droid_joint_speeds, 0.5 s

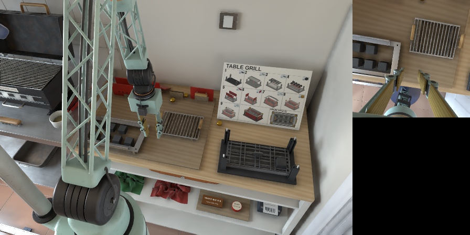R joints -10 30 143 -10 7 9, 489 72 121, 0 -2 -100, 18 -98 2, 49. Torso joints 153. Base. Camera -176 -402 1054, 61 32 -72, 41 -91 -5

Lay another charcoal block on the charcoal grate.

[-0.46, 0.09, -0.04, 0.01, -0.05, 0.47, 0.72, 0.000, 0.000, 0.000, 0.000]
